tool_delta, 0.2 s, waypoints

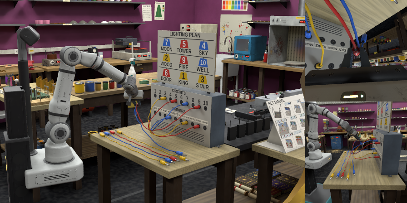R -93 535 2330, 17 70 70, -98 4 20, 17. Base. Camera 1587, 0 22 98, 100 0 0

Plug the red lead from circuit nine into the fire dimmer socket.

R494459460513500514484
